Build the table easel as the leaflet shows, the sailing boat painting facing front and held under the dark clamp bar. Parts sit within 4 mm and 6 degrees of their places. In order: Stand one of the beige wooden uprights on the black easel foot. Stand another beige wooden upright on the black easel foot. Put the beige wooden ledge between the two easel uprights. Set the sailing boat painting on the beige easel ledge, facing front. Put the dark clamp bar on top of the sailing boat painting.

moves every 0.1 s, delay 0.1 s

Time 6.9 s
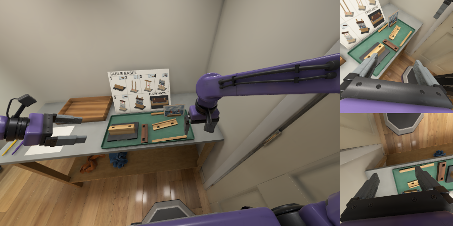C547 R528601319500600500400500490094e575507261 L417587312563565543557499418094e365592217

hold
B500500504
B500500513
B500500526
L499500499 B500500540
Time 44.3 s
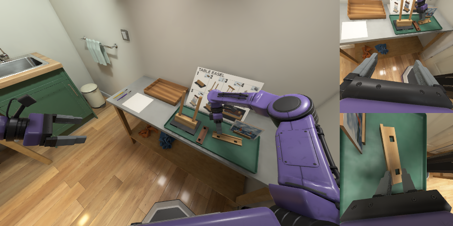C547 R575647347520584449467457416029e587560305 L417587312563565543557499418094e366592217

R496502490
R495502488e508498496
R496502488
R497502488
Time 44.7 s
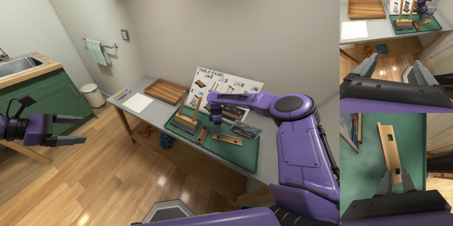C547 R574648345521584450467457416029e589559305 L417587312563565543557499418094e366592217

R497502488
R497500488
R498490491
R499477494501500498500
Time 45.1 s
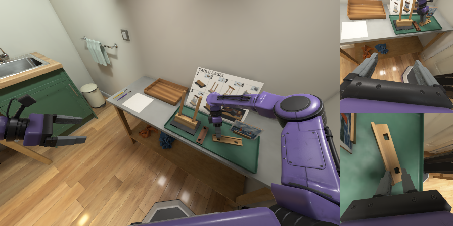C547 R572648341521584450468457416029e590558303 L417587312563565543557499418094e366592217

R496462491503498494500
R491456484507496488500e500462486
R483471473511493480500e491462489
R480493468515491473531
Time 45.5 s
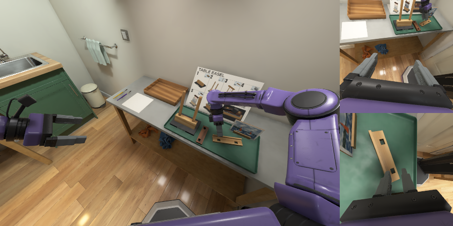C547 R571638338527584454467463413029e591548299 L417587312563565543557499418094e365592217

R488514482517490470500
R500523503517490470500
R510521521515491475500
R514516526512493481500
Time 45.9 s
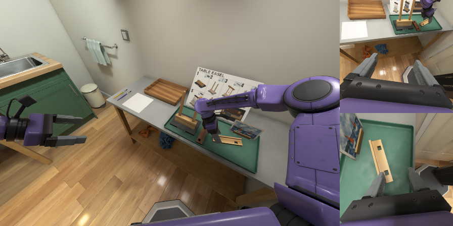C547 R568640333557577471468489406060e579544303 L417587312563565543557499418094e366592217

R511509520508495488500
Re493506504
hold
hold
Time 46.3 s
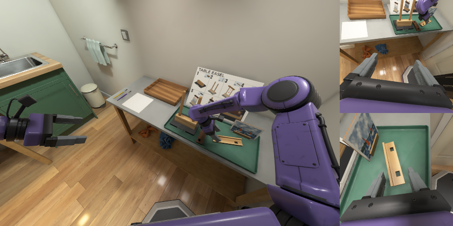C547 R571643339568571481472501404060e574546305 L417587312563565543557499418094e366592217

hold
hold
R502503501500496500500
R503507502499493501500
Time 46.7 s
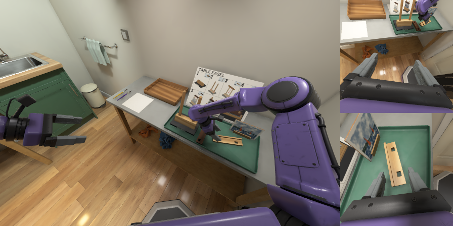C547 R571643339569571482473501404060e574546305 L417587312563565543557499418094e366592217

R504515502499492501500
R503522502499493501500
R502525501
R501523500
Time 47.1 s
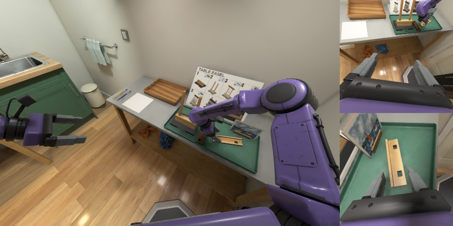C547 R572649340569571486481500402060e575549306 L417587312563565543557499418094e365592217

R500516500
R500509500
hold
R500501500500500500460
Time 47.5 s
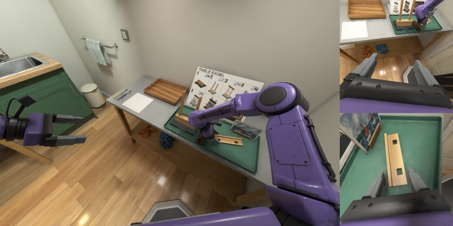C547 R572653340569571487481500402060e574552307 L417587312563565543557499418094e366592217

R500500500500500500460
R500500500500500500460
R500500500500500500490
R500500500500500500490
R500500500500500500490
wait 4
R500487500e505494497
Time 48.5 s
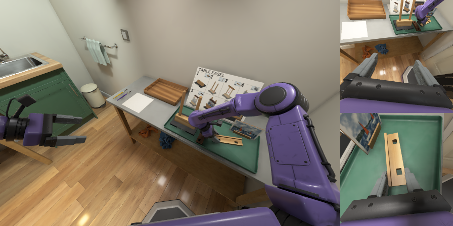C547 R572653340569571487481500402043e574552307 L417587312563565543557499418094e366592217

R500474500501502500500
R497460501506510502500
R493455502511519504500
R490459504515529506500e505472485
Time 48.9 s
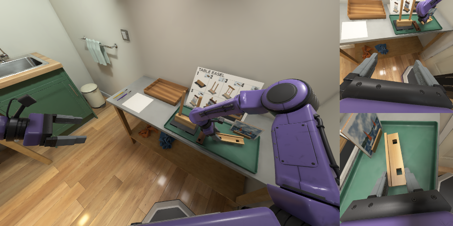C547 R571644340567573485474504403043e576545304 L417587312563565543557499418094e365592217

R488466505518534507500e505477487
R488474506519537508500e506482489
R487478507519538508500e506484489
R487480507519538508500e505485489
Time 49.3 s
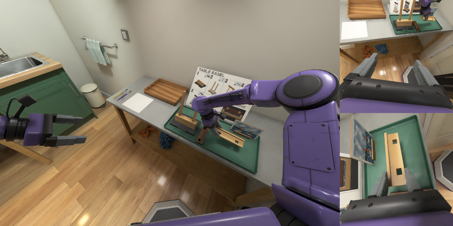C547 R568635342554581478440518422043e578539300 L417587312563565543557499418094e366592217

R486481507518539508500e505486489
R486481508517539508500e505486489
R486480508516540508500e506486489
R486480509515541508500e507487488
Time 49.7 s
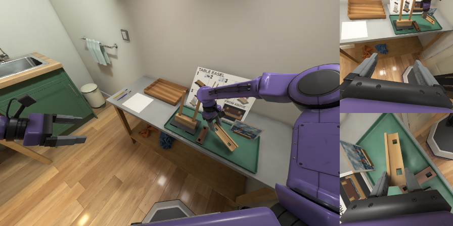C547 R563629344537590475413524457043e579534297 L417587312563565543557499418094e366592217

R485480509514541509500
R485480509512541509500
R485479509511541509500
R485479509509541509500
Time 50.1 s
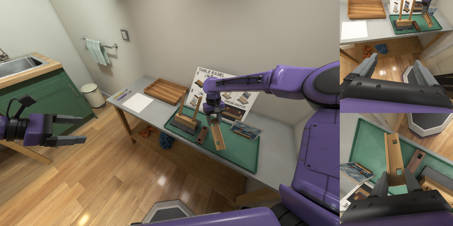C547 R559623347517596477402518502043e581530293 L417587312563565543557499418094e366592217

R485479509508542510500e509490487
R486479509507542511500e510491487
R486478510505542511500e511492487
R486478510504542512500e510492487
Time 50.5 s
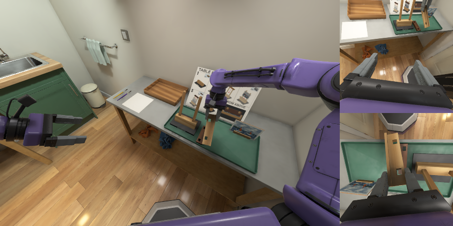C547 R554616350497598482411506545043e584527289 L417587312563565543557499418094e366592217

R485477510502542512500e509492487
R485478510501542513500e509493487
R485477510499541514500e510494487
R485477511498541515500
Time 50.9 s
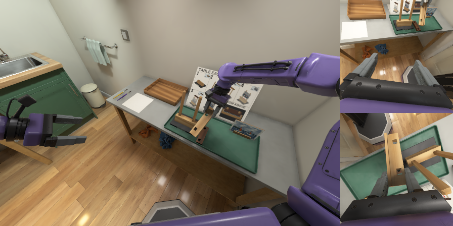C547 R550609353478597489440495580043e587525285 L417587312563565543557499418094e366592217

R486477511496540516500
R486476511495540516500
R486476511493539517500
R486475511492539518500
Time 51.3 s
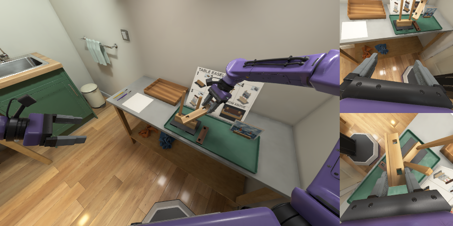C547 R545602357459591499479492598043e589523281 L417587312563565543557499418094e365592217

R486475511491538519500
R486475511490538520500e513498487
R486475511490537521500
R487476512490535520500
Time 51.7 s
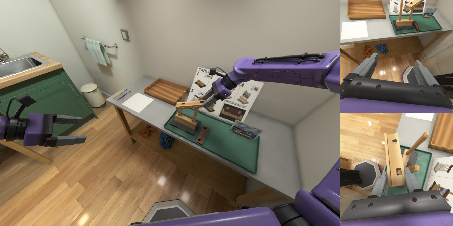C547 R541595360443581511521502598043e592522277 L417587312563565543557499418094e366592217

R489478511490532519500
R491481509491527516500
R493485507493521513500
R496490504496513508500
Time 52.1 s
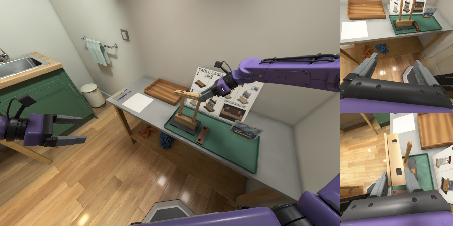C547 R538589363434572523548517586043e594521274 L417587312563565543557499418094e366592217

hold
hold
hold
hold
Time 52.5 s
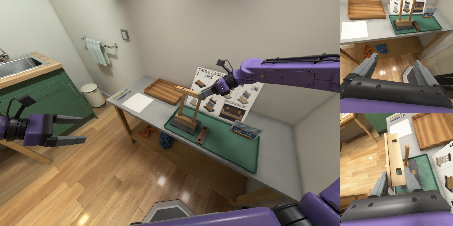C547 R537588364433570525552520583043e594521273 L417587312563565543557499418094e366592217

R505502507500500501500
R509505515
R514507521
R515509523500500501500
R512510519
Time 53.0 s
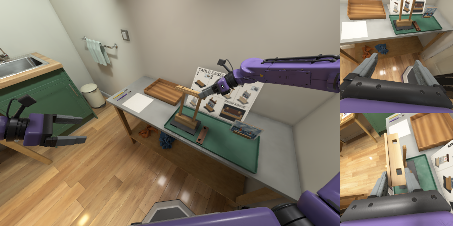C547 R540589368432569525552521583043e595524277 L417587312563565543557499418094e366592217

R508510512
R503511505
R501512500
R499513498
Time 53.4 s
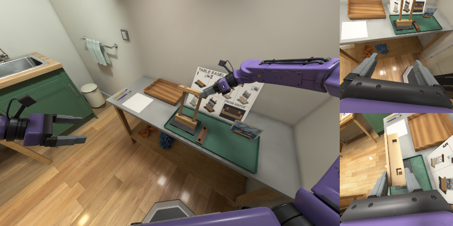C547 R543592372432569525552521583043e595526280 L417587312563565543557499418094e366592217

R499517497
R497525495
R496534494
R495540492
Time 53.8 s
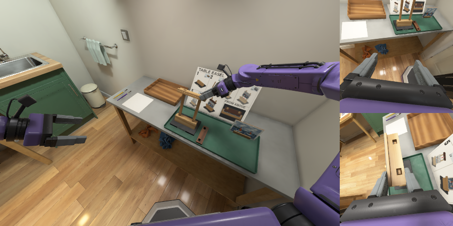C547 R542598371432569525552521583043e596528281 L417587312563565543557499418094e366592217

R494544491
R494545491
R494546491
R495546491
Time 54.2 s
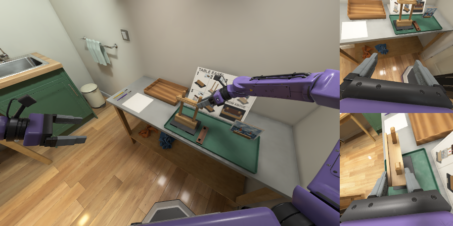C547 R540611368432569525552521583043e597533285 L417587312563565543557499418094e366592217

R495547491
R495546491
R494545491
R495541491
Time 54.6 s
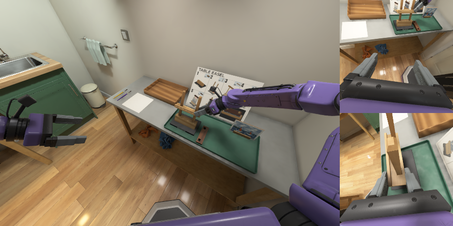C547 R538626366432569525552521583043e599539289 L417587312563565543557499418094e366592217

R496534493e507522508
R497525495
R498518497
R498510498
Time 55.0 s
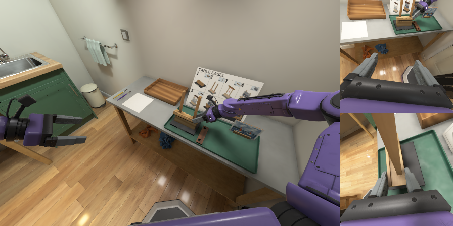C547 R537636364432569525552521583043e601545291 L417587312563565543557499418094e365592217

hold
hold
hold
R499500500500500500514
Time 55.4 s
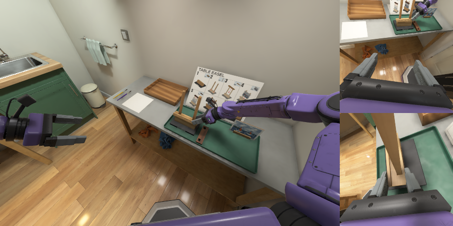C547 R537638363432569525552521583043e601545291 L417587312563565543557499418094e365592217

hold
hold
hold
R502499499
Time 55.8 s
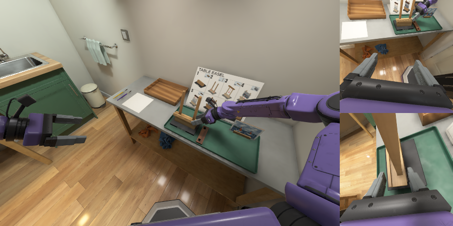C547 R537638363432569525552521583057e601545291 L417587312563565543557499418094e366592217

R510492497
R521484493
R538478488499499498500
R552476484499498496500
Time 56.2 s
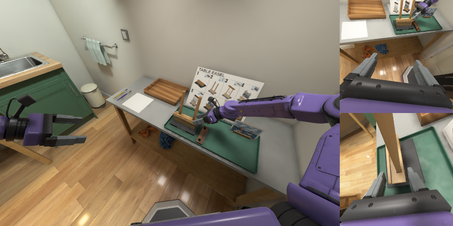C547 R542634362432569525552521583057e603543287 L417587312563565543557499418094e366592217

R563478482498498493500
R568481480497498492471
R571483480497498492500
R572485480498498492500
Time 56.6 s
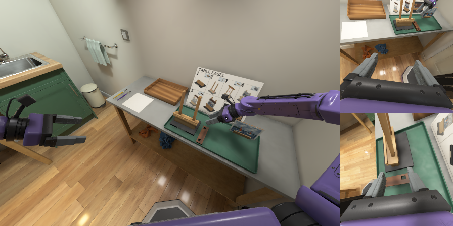C547 R561628356437574523552519583029e607536278 L417587312563565543557499418094e366592217

R573485480499498492500
R573485480500499492500e512491470
R573485480500499493500
R573485481501500493500e508492475
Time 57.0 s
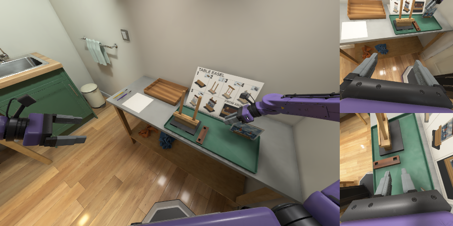C547 R583623350443579522552515584028e611533268 L417587312563565543557499418094e365592217

R573485481502500494500e499488483
R573484481503500493500e491484490
R573484481504500493500e487483496
R572484482505500493500e486485501
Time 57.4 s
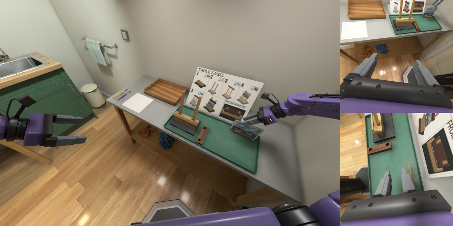C547 R605619344448582524553509584028e610529263 L417587312563565543557499418094e365592217

R570488483506500494500e488490507
R564495485506500494500e490496513
R548507489e493502517
R530517493e495506519
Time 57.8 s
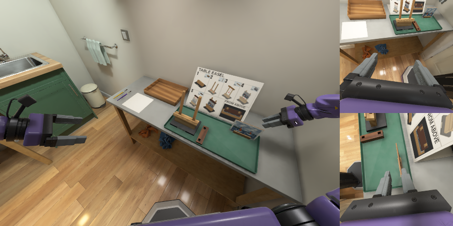C547 R625617339453583529554501584028e606527266 L417587312563565543557499418094e365592217

R514517497501500498500e497506515
hold
hold
hold
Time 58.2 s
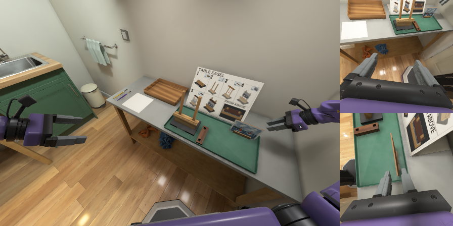C547 R628621338454584530554499584028e606529270 L417587312563565543557499418094e365592217

hold
hold
R500512499
R501524499
R501533499
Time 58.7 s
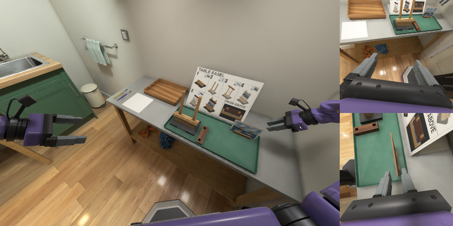C547 R628622338454584530554499584028e607530270 L417587312563565543557499418094e366592217

R501534499
R501531500499500500500
R500526500
R500517500
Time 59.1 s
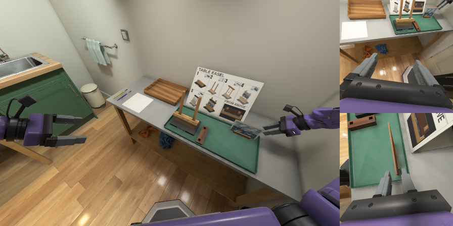C547 R628632338454584530554500584028e609535273 L417587312563565543557499418094e365592217

R500509500
hold
R500501500501500500472
hold
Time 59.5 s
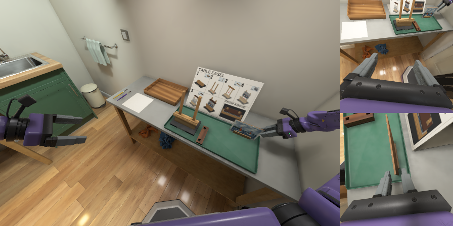C547 R628636338454584529554500584028e610536273 L417587312563565543557499418094e365592217

hold
R500500500500500500500
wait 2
R500487500
R498473499
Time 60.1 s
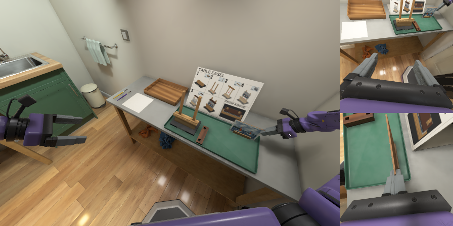C547 R628636338454584529554500584003e610536273 L417587312563565543557499418094e366592217

R488458498499500501500
R474450495e471463491
R457452492497500502500e456457498
R444458490497500502500e445456502
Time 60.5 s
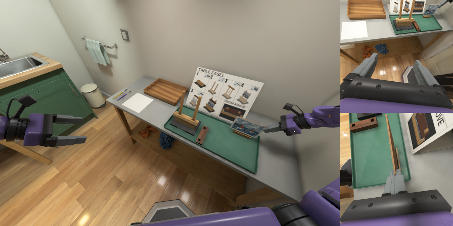C547 R624624337454584529554500584003e602526271 L417587312563565543557499418094e365592217

R435465491496500503500e438461505
R431470494496500503500e441467501
R428475499495499503500e447473498
R427479504495499503500e455479495
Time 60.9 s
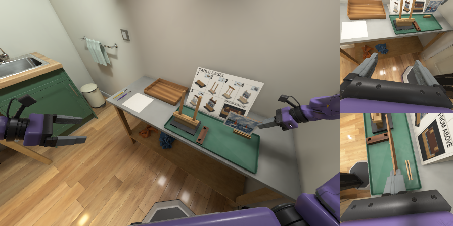C547 R606613335452584526554504584003e585515271 L417587312563565543557499418094e366592217

R426483510495499503500e460484496
R426486514496500504500e463488498
R426489519496500504500
R427491522496500504500
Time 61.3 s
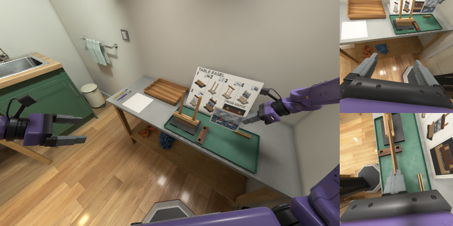C547 R583607338450584522554510584003e572510271 L417587312563565543557499418094e365592217

R427493524496500503500
R428495526496500503500
R428495527496500503500
R429496528496500503500e473507516
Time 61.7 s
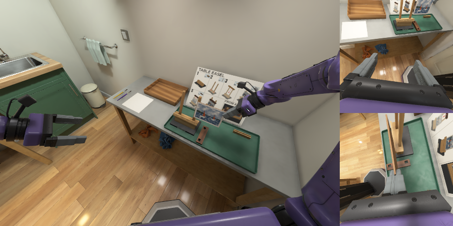C547 R562605346447583518553515583003e564510274 L417587312563565543557499418094e366592217

R437501532497500503500e476512522
R449507535497500503500e481516527
R469513534
R488515529
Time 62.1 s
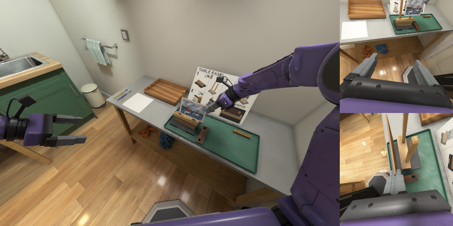C547 R543606356445582515552520583003e557514281 L417587312563565543557499418094e366592217

R499512520
R503507511
hold
hold
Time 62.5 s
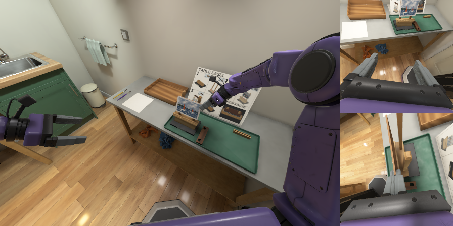C547 R542609362444582514552521583003e558518285 L417587312563565543557499418094e365592217

hold
hold
R502506503
R503512506
